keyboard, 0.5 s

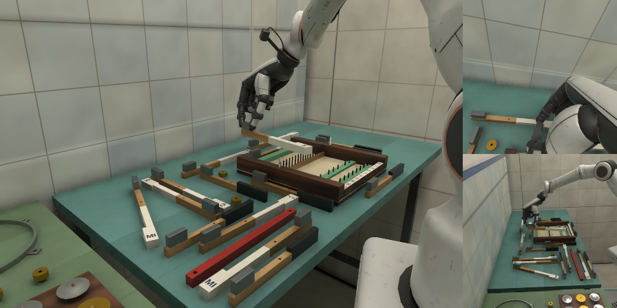R 45 211 932, -27 93 -26, -48 11 87, 20, tips 21 38 177, 22 95 178, 9 63 93, -15 59 82, -31 59 75. Base. Camera 350, 0 31 95, 100 1 0

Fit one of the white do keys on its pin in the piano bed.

> d14 f28 s47 i3 q16 j1 x15 thumb 1 0 -1
